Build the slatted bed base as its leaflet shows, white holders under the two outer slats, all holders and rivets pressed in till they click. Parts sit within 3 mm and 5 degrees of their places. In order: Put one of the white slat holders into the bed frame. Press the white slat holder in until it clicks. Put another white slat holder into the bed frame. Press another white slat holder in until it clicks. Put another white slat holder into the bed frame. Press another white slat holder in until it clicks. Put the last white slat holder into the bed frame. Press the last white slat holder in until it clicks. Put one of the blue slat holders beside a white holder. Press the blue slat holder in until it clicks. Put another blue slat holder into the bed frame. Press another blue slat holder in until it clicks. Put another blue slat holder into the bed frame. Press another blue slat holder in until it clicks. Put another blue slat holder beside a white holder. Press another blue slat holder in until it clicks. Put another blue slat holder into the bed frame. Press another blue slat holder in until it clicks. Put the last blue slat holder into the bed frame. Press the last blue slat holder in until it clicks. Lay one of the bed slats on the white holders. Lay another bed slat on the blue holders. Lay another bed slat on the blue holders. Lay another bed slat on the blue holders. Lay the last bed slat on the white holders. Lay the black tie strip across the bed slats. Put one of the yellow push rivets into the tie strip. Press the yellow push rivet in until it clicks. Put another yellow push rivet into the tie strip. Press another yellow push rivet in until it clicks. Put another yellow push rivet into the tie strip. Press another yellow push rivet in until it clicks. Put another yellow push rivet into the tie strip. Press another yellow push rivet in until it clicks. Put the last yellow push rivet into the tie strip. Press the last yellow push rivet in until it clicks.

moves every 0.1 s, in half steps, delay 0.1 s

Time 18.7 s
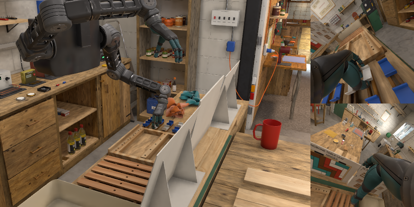C521 R512570565500600501581500441096t515488623i521606624m504606625r487607622e410530540 L506705691498600491532509594032t517484624i524422626m506453621r490459559e438633744

Lt498514500i500498500r500501505
Lt498510499i500504500m500485501r500500504
hold
Lt499504500
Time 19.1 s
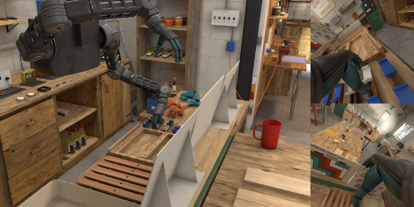C521 R512570565500600501581500441096t515488623i521606624m504606625r487607622e410530540 L506705691498600491532509594064t515498624i524416626m506422625r490460565e438633744

Lt499501500m500498500
Lt499500500
Lt499499500
Lt499498500
Lt499498501
Lt499497501
Lt499496501
Lt499496500
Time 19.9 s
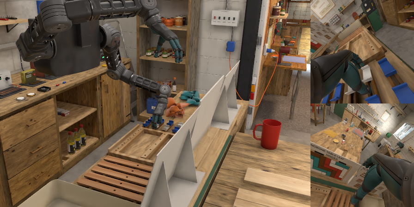C521 R512570565500600501581500441096t515488623i521606624m504606625r487607622e410530540 L506705691498600492532509594066t515498625i524417625m506418625r490460566e438633745

Lt499495500
hold
Lt499495500
Lt499495500
Lt500494500
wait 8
Lt501496500
hold
hold
hold
L497502496t501497501
L497494496499504502500t501498501
L499486497499510502500
